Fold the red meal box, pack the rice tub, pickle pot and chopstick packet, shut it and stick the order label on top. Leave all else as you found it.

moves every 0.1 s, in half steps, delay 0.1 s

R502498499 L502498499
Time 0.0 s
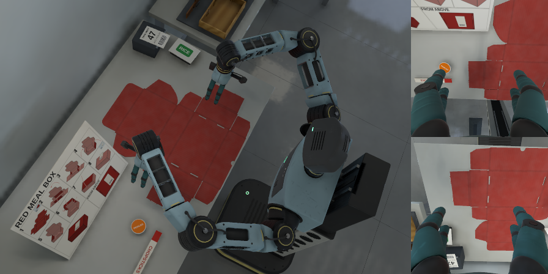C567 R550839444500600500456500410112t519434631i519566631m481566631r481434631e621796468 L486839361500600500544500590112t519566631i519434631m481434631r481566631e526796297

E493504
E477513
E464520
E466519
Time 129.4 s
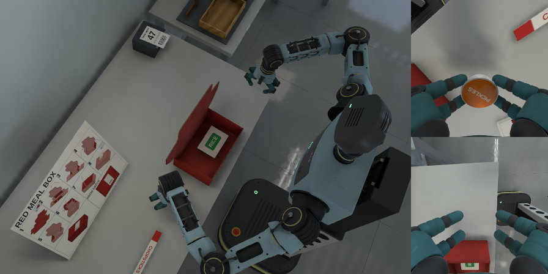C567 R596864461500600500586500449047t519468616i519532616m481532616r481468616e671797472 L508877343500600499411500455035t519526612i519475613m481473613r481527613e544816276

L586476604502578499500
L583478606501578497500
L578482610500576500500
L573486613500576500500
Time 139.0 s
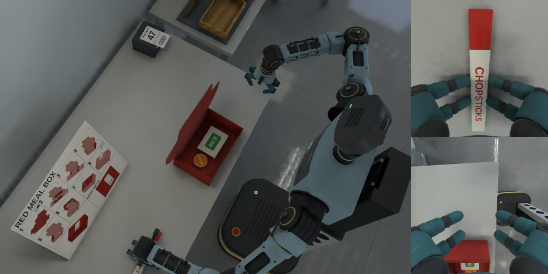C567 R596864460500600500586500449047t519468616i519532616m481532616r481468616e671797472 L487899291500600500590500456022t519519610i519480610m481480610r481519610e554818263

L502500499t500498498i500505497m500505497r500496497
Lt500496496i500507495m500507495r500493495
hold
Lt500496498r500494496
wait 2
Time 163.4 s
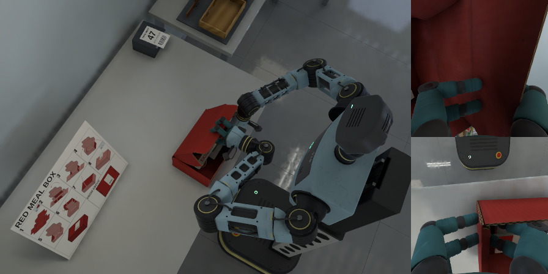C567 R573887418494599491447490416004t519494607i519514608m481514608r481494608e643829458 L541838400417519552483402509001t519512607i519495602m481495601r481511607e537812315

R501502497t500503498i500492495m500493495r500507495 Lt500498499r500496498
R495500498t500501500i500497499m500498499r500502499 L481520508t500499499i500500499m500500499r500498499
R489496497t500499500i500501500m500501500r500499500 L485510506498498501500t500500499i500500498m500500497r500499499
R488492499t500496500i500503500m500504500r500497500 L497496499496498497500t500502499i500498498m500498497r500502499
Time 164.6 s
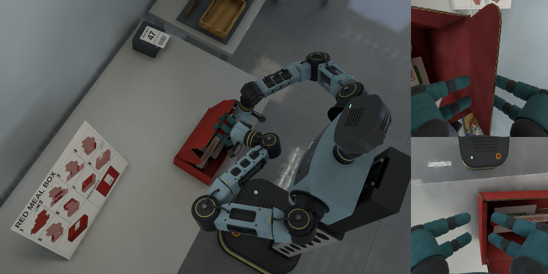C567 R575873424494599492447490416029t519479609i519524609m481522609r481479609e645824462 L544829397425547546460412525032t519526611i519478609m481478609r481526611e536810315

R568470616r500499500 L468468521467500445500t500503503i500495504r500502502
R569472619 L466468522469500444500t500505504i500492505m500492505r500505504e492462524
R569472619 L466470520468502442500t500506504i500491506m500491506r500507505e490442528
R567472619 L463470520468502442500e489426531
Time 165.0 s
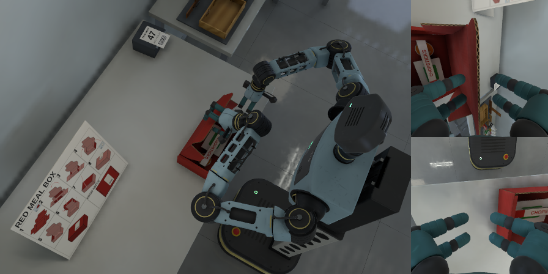C567 R586868443494599491447489416029t519477609i519523609m481523609r481478609e660813469 L539824401444576534436435541044t519531615i519470614m481470614r481530614e535806317

R564474613 L463470520468500442500t500506505i500493506m500493506r500507506e493420533
R546480580 L463470520468500442500e499416541
R527488542 L467470519469500446500t500503503i500497503e506420546
L477478512480500461500e507440535
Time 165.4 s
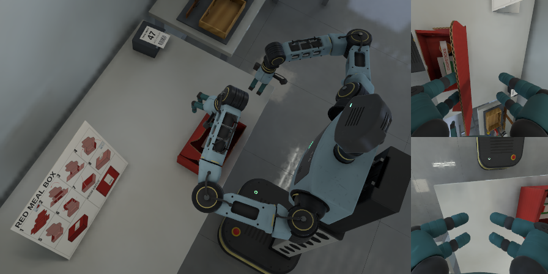C567 R595864460494599491447489416029t519477609i519522609m481523609r481478609e674799471 L533820405473595516420469551060t519538620i519462620m481462620r481538620e534793323

L487486505i500499501e506470520
Li500500501
Li500501500
hold
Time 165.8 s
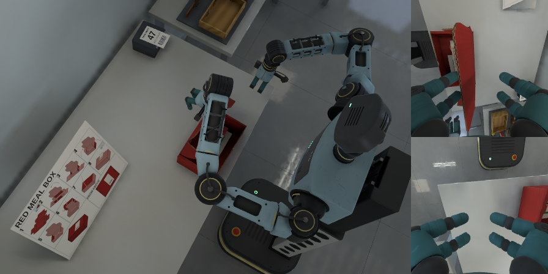C567 R596864461494599491447490416029t519477609i519522609m481523609r481478609e675797471 L531818406486599509417483552062t519539621i519460622m481461621r481538621e535786327

hold
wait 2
R501502497
hold
hold
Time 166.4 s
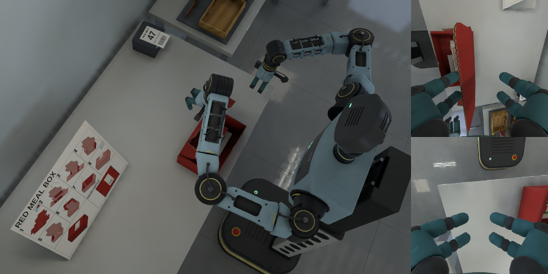C567 R596864461494599491447490416029t519477609i519522609m481523609r481478609e675798471 L531818406485598509417483552061t519539621i519461621m481461621r481538621e535786327

hold
hold
L488516456503490489500t500498500i500503500m500503500r500497500
L477532417507478478500t500494499i500509499m500508499r500492499
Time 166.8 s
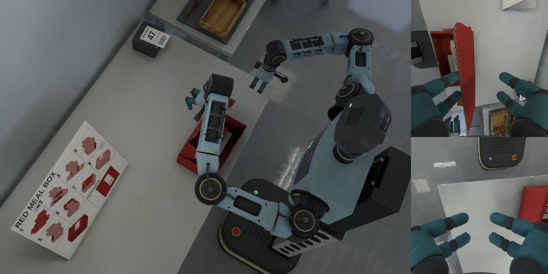C567 R596865461494599491447490416029t519477609i519522609m481523609r481478609e675798471 L531819405486599510416483551061t519538621i519461621m481462621r481538621e534787326

L465546385511468469500t500488497i500517496m500517496r500483496
L459552375514462463500t500488497i500519495m500519495r500482495
L459556375515458456500t500486494i500522490m500522490r500478490
L460560381517454450500t500490495m500516492
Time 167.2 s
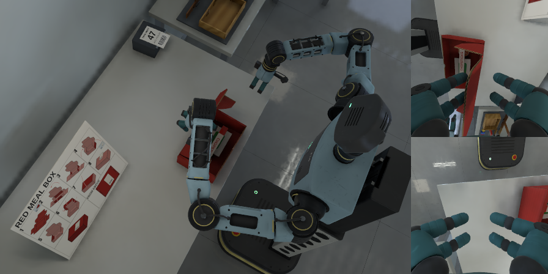C567 R596864461494599491447490416029t519477609i519522609m481523609r481478609e675798471 L526826389501599515407495536033t519527618i519477618m481477618r481523618e531794311

L465564394519448445500i500510494r500490494
R496498497496500502500m500499500r500501500 L469568410519444442500t500505495i500488497m500487496r500512497e528542390
R468490490479496516500t500502499i500497498m500497498r500503498 L476566433521442441500m500485498
R436482482460494532500t500502500i500498500m500498500r500502500 L481564456521440441500t500497496i500495498m500496498r500505498
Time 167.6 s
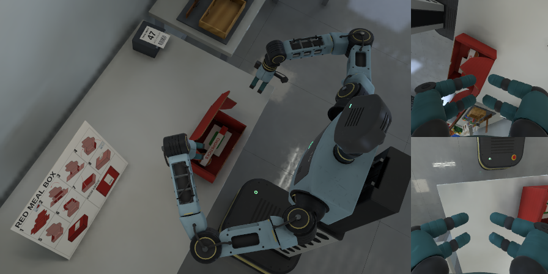C567 R596864461494599490447488416029t519477609i519522609m481522609r481478609e675798471 L520837373525592529403523508022t519522612i519484611m481483611r481516611e534802290

R411476477446494544500t500502499i500496498m500496498r500504498 L484560474521440441500t500501498i500495498m500496499r500505499
R402474477440494549500t500502501i500499501m500499501r500501501 L484556486521440441500t500499499i500501499m500501499r500499499
R397474475439494552500t500502500i500497499m500497499r500503499 L480552492521442441500t500501499i500499499
R397474475439494552500t500502501i500499501m500499501r500501501 L477548494523442441500t500499499i500501499m500501499r500499499
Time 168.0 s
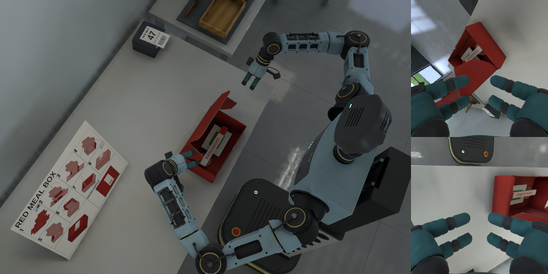C567 R581861456473588461457453423023t519480608i519519608m481519608r481481608e672801471 L517846369540576551419555482029t519523610i519478610m481478610r481522610e539809280

R396474473437494553500t500502499i500497499m500496499r500504499 L471542497523442441500t500496498i500505497m500505497r500495497
R397476472439494552500t500502501i500498501m500498501r500502501 L469538501521442441500t500495500i500505500m500505500r500495500
R409480460452496541500t500502499i500496499m500496499r500504499 L481528519516452453500
R424484445466498529500t500500501i500501501m500501501r500499501 L498518539512466467500t500497499i500505498m500505498r500495498
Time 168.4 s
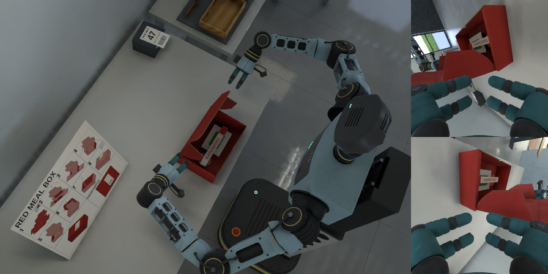C567 R563856452453559434479420444019t519482609i519517608m481517608r481483608e664813468 L513853370543554572451581468021t519519608i519482608m481481608r481518608e543816276

R442490438t500501501i500500501m500500501r500499501 L517506554509480482500t500499500i500500501m500500501r500499500e504518516
R457494439t500500501m500501501r500499501 L529502555t500496498i500506497m500506497r500494497
R466496443497500504500e474510493 L532498553t500500501i500499501m500499501r500501501
R473498449e477508494 L532498549i500499501
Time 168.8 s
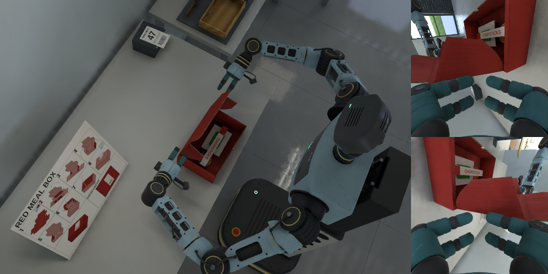C567 R553854442449547428487413453018t519483609i519517609m481517609r481483609e656821465 L515854379539546579465587467014t519516608i519485608m481485608r481514607e545819278

R475498452 L529498546m500498502r500503502
R476498454500502500500 L528498544
R477498456498508501500 L527498542500492500500
R476498458498518501500 L524500542502484499500
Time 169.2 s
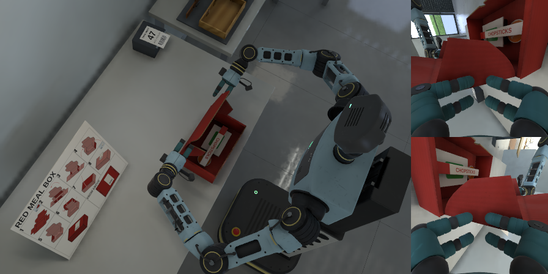C567 R548854435449546428487413453016t519483609i519515607m481517609r481483609e653822464 L519854386539546580465587467015t519517609i519486606m481483609r481517609e544821281

R475498466496530502500i500503502 L519500540504470498500i500497503
R475498475496542505500i500503503 L510498536505458497500i500496503
R477498483496548505500i500504503 L503496528507452496500i500496503
R481496490494548505500 L499494521508452498500i500496503
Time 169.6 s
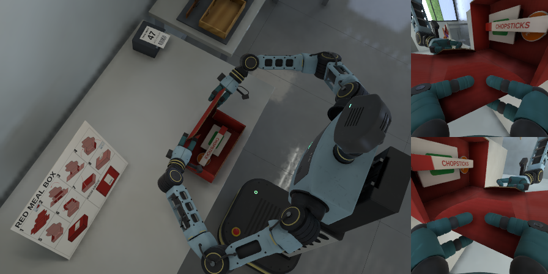C567 R543854430436544437480412458016t519483609i519515608m481517609r481483609e654824463 L521854393525545586472588462016t519517609i519484608m481483609r481517609e546822280

R488496495496534505500 L498496513506466499500e505492479
R494496497i500503502
hold
R501498497500502500500
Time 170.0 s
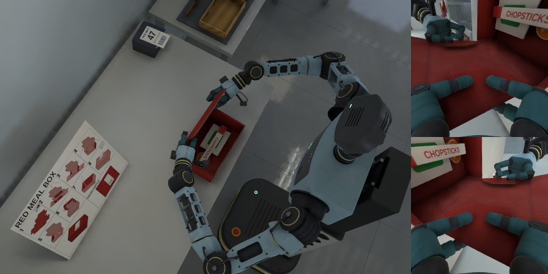C567 R541854429425541448475410464018t519483609i519517609m481517609r481483609e659823463 L521854395510541590480590461017t519517609i519483609m481483609r481517609e547822276

R501498497 L503498501
Lm500500499
hold
R504500500502498499500 L503500496498502501500
R519502510504482498500m500501500 L501502479496518502500r500499500
R535504524507464496500 L496504457493536504500i500497502m500499500
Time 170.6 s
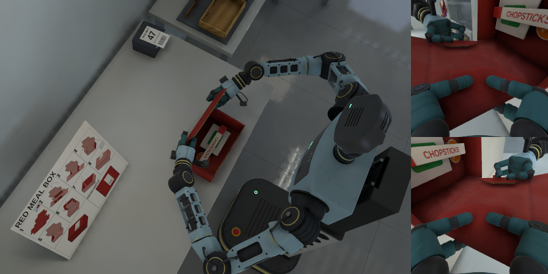C567 R542854430426542447476410463019t519483609i519518610m481517609r481483609e659823463 L521854394512542590479590461018t519517609i519482610m481484608r481517609e547821276

R549502546507456496500 L483502432493544504500
R556500563505456497500t500498500i500503500m500503500r500498500 L471500418495544503500t500502500i500497501m500496501r500503500
R556500577504462498500e493482513 L461496412496538505500i500497500m500497501
R557502574504470498500t500497500i500502499m500503500r500497500 L462488414495532507500t500503500i500497499m500497500r500504500
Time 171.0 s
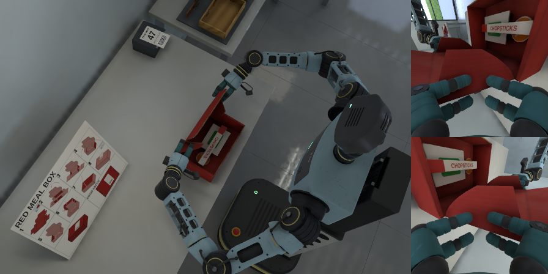C567 R549855437440545434482412456021t519482609i519520610m481518609r481483609e658822464 L518855384530545584469588463021t519518609i519480611m481482609r481517609e547821276

R565512543509480495500i500500499m500501500 L481458429491530521500i500500498
R578526502517490489500i500500499m500501500r500498500 L504426448486530537500t500503500i500500498m500498500r500502500
R588538465526498484500 L529396469481532555500t500502500i500500499
R593546440534502480500t500498500i500501500m500502500r500498500 L544384484478534566500t500502500i500499500m500498500r500502500e478428475
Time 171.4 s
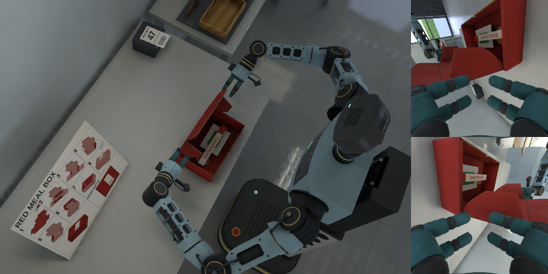C567 R560858443448552432484416449025t519480609i519521610m481520609r481480609e662819466 L515847374536555576452580465026t519521609i519479609m481479609r481520609e545816274

R585550426545506474500i500501500 L549386499476536571500
R571548420554508469500t500498500i500502500m500502500r500497500 L549398508475536574500t500502500i500498500m500498500r500502500
R542540426563510465500 L547414516475536577500
R515534438567510465500t500498500i500502500m500502500 L546428523475536577500t500502500i500498500m500498500r500502500
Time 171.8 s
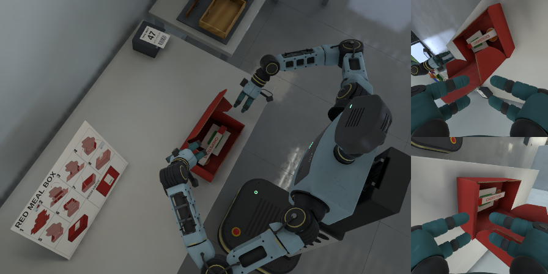C567 R574867431457575450470435430028t519478609i519522610m481522609r481478609e672810468 L522830373523576561418549470029t519523609i519478609m481477609r481522609e541805271

R492534455566512467500 L544442533476536576500
R481538467562514472500t500501499i500499499m500499499r500501499 L544452540476536576500t500501500i500498500m500498500r500502500
R483550480544512481500t500504498i500496498m500496498r500504498 L543464547476534576500
R490560489t500505500i500495500m500495500r500505500 L542472555476534576500t500501501m500499501r500502501
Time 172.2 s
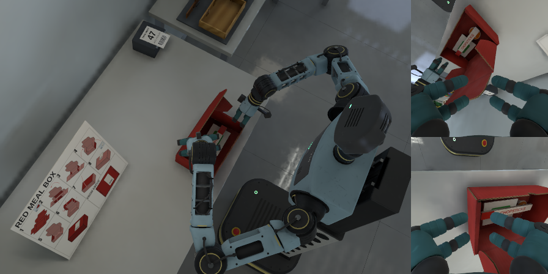C567 R573874424471594482456470415029t519477609i519523609m481523609r481477609e660818466 L529821378497588547401505485032t519524609i519476609m481476609r481524609e536799279

R498566496t500503499i500495498m500496498r500504498 L542478564476534576500m500499501
R502562499t500506497i500490495m500490495r500510495 L540480572475536577500t500501501i500499501m500499501
R503544501t500505501i500496501m500496501r500504501 L537484580475536577500
Ri500497502m500497502r500503502 L536488585476536576500t500501501i500498502m500499501r500501501
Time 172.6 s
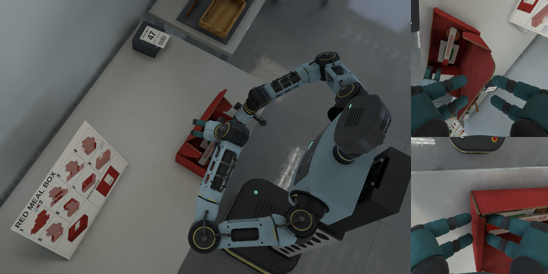C567 R572884423474596489453478414016t519483607i519515606m481516606r481484606e655824463 L535817389467586539408461508034t519525610i519475610m481475610r481526610e531795296

R502508499500500500500t500503502i500498503m500498503r500502503 L533494593476534576500i500499501
Rt500505500i500496501m500496501r500504501 L529500593477532573500
Rt500505499i500495500m500495500 L521502570485524553500
Rt500505500i500495500m500495500r500505500 L513502538492514529500
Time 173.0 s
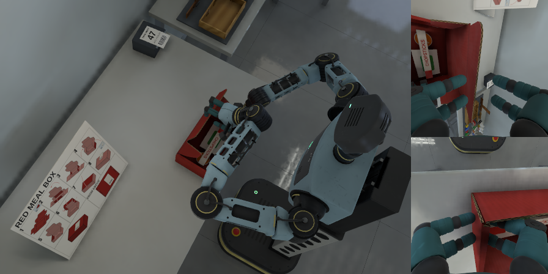C567 R572886423474596489453478414008t519488609i519512609m481513609r481487609e655825462 L539816404440571537436430531036t519526611i519474611m481474611r481526611e532788317

Rt500502499i500496498m500497498r500503498
Rt500506495i500489492m500490492r500510493
Rt500510490i500484485m500484485r500515486 L498500496
Rt500511489i500483483m500483484r500517484
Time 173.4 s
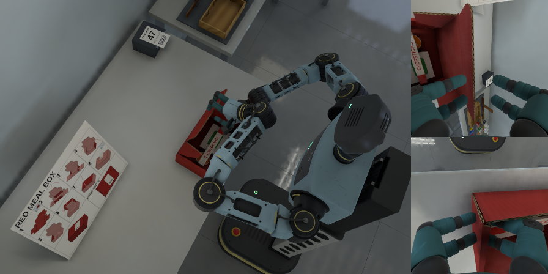C567 R572887423474596489453478414004t519490608i519510609m481510608r481490608e655825462 L540816407436567538443426534036t519526611i519474611m481474611r481526611e533786323

R501502497t500510491i500484484m500484485r500515486
R501506497t500510492i500484485m500485486r500515487
R501506497
Rr500515488
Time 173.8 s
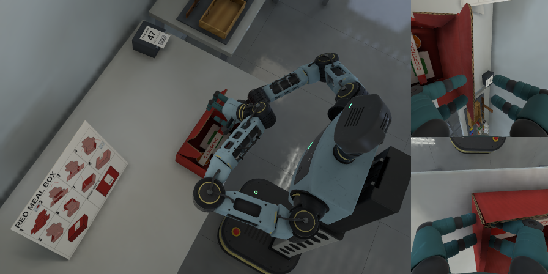C567 R572887423474596490453478414003t519490607i519510608m481510608r481490607e655825462 L540816407436567538443426534036t519526611i519474611m481474611r481526611e533786323

hold
hold
L502508495501500502500t500499499i500502499m500502499r500498499
L502516495502500504500t500496498i500506497m500506497r500494497
L496526497503500505500t500498499i500503499m500503499r500497499
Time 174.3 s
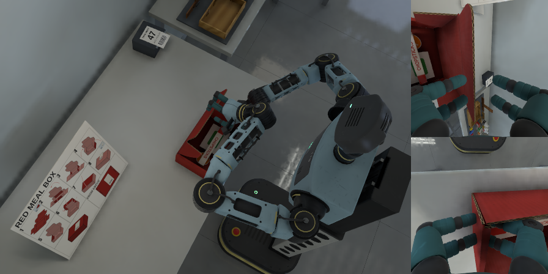C567 R572887423474596490453478414003t519490607i519510608m481510608r481490607e655825462 L540817407436567538443425534035t519526611i519474611m481474610r481526611e533787323

L492532502505500509500t500494497i500509496m500509496r500491496
L487536505506500511500t500499500i500501500m500501500r500499500
L487536505507500510500t500499500
Rt500509493 L490526503t500498500i500502500m500502500r500498500
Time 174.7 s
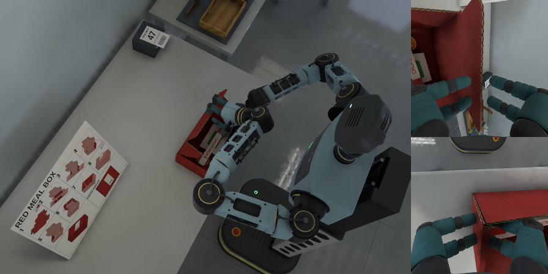C567 R572887423474596490453478414003t519490607i519510608m481510608r481490607e655825462 L538823408432562540447421532026t519522609i519480608m481480608r481520609e533789322

L494512501503500505500t500496500i500503501m500502501r500497501
L497502499502500504500t500496498i500506498m500505498r500494498
Lt500496500i500504500m500504500r500496500
L502500499501500502500t500498499i500504498m500504498r500496498
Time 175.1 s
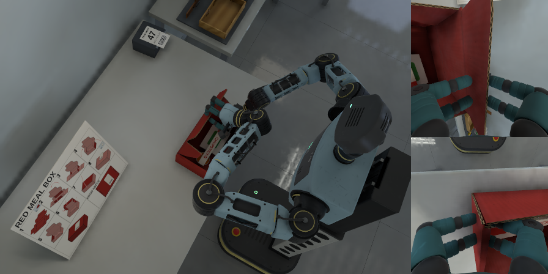C567 R572887423474596490453478414003t519490607i519510608m481510608r481490607e655825462 L537825408431560541449420531019t519518608i519483608m481482608r481517608e533790322

L502500499501500502500t500494497i500508495m500508495r500492495
Lt500499500i500501500m500501500r500499500
L501498497501500502500t500496499i500505498m500505498r500495498
Lt500498503i500501504m500501504r500499504
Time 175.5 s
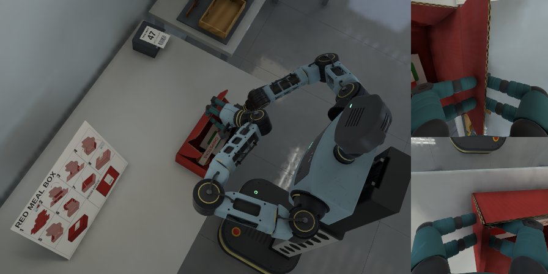C567 R572887423474596490453478414003t519490607i519510608m481510608r481490607e655825462 L537825408431559541449419530010t519514607i519488606m481488606r481512606e533790322

L499498498501500502500t500497502i500502503m500502503r500498503
L499500498501500502500t500497502i500502503m500502503r500498503
L501500497502500504500t500495500i500504501m500504501r500496501
L506502495505500504500t500495500i500500501m500505500r500499500
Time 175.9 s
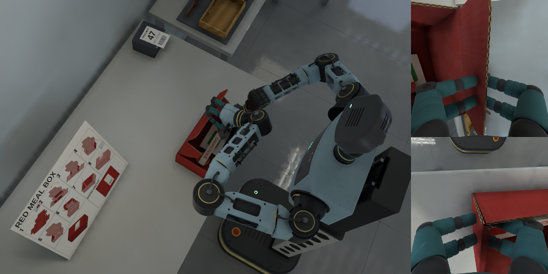C567 R572887423474596490453478414003t519490607i519510608m481510608r481490607e655825462 L537825408430558542450418530004t519511610i519490609m481490609r481510610e533790322

L513504491506500508500t500500499i500499500m500503500r500500499
L524510485508500511500t500495495i500508494m500507494r500492493
L532516479509500518500t500491491i500514488m500514487r500485487
L535520477512500523500t500488489i500517484m500517483r500481483
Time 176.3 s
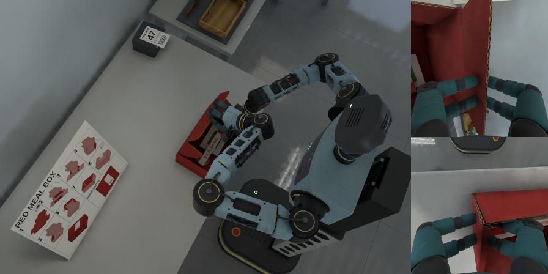C567 R572887423474596490453478414003t519490607i519510608m481510608r481490607e655825462 L540826407427553543454415527002t519510609i519492608m481491609r481509609e533791322

L534522480517500527500t500489491i500516486r500483485
Rt500509494i500484484m500484485 L526524484519500533500m500516485r500484486
L519526488519500533500t500491493r500485487
L510520493516500526500
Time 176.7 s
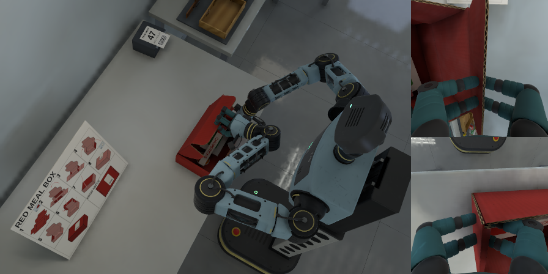C567 R572887423474596490453478414003t519490607i519510608m481510608r481490607e655825462 L544829404420537547468407519000t519507607i519492607m481492608r481507607e535794325

Lt500492494
hold
hold
hold
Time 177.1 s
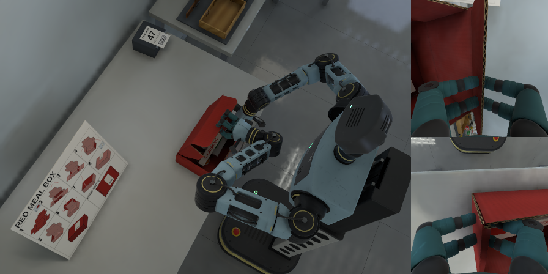C567 R572887423474596490453478414003t519490607i519510608m481510608r481490607e655825462 L545831403418528549476404514000t519507607i519493607m481493608r481506607e536796327

L497520499504500512500
L496536500511500521500
L494550501513500525500
L490556503511500521500t500493495r500486489
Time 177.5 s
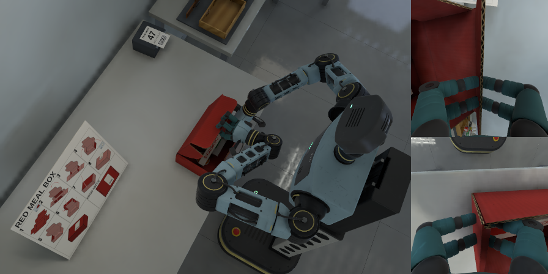C567 R572887423474596490453478414003t519490607i519510608m481510608r481490607e655825462 L545834403416521550482402510000t519507606i519494607m481493607r481506606e536797328

L484558508508500516500e515524519
L479554511506500512500t500495497i500512490m500512489r500490493
L482540509t500498499i500505496m500505496r500496498
Rt500507496i500487488m500487489r500511492 L488524504t500501500i500500498m500500498r500501500
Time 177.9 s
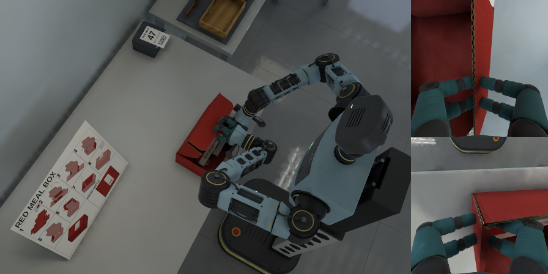C567 R572887423474596490453478414003t519490607i519510608m481510608r481490607e655825462 L543841405414509551492400504000t519507606i519492609m481492609r481507606e539801332

R499500498t500502499i500495497m500495497r500504498 L497506499t500502500i500498498m500498498r500502500
R499496498t500499500i500501500m500501500r500499500 L504494495t500501500i500501497m500501497r500499500
R499494498t500497500i500503500m500503500r500497500 L515486490495500496500t500502500i500499497m500499497r500502500
R499490498t500500499i500501500m500501500r500499500 L527480483492500489500t500506501i500494499m500494499r500506501
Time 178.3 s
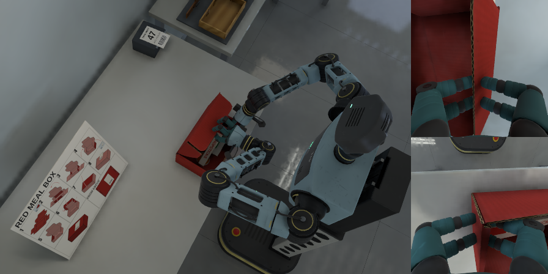C567 R572887423474596490453478414007t519488608i519512609m481512608r481488608e655825462 L544842404415509551492400504002t519509605i519491608m481491608r481509606e539802332

R502474499t500498499i500502499m500502499r500498499 L542468473486500478500t500517503i500483500m500483500r500517502
R503456501t500494500i500506500m500506500r500495500 L550452470482500469500t500512503i500492501m500492501r500512503
R509438509t500489501i500511500m500510500r500490501 L544442472477498460500t500516504i500488502m500488502r500519503
R517432523t500493501i500507500m500507500r500493501 L528438481474498455500t500505501i500495501m500495501r500510501
